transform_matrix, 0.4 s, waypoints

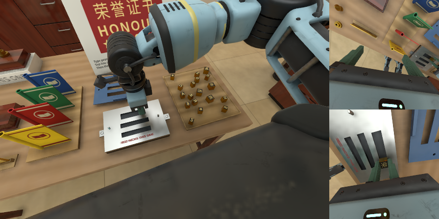R 455 -28 46, 0 0 -100, 100 -7 0, 22. L 450 350 233, 0 0 -100, 20 -98 0, 110. Base. Head -20 58. Camera 202 -24 421, 49 -18 -85, -35 -94 0
right matrix: 0.070 0.998 0.003 0.455 0.998 -0.070 -0.002 -0.028 -0.002 0.003 -1.000 0.046; gripper: 0.022
left matrix: 0.980 0.201 0.002 0.450 0.201 -0.980 0.003 0.350 0.002 -0.003 -1.000 0.233; gripper: 0.110
base: 0.000 0.000 0.000
head: -0.353 1.015

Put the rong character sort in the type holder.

right matrix: 0.070 0.998 0.002 0.454 0.998 -0.070 -0.003 -0.030 -0.002 0.002 -1.000 0.037; gripper: 0.017
head: -0.352 1.014
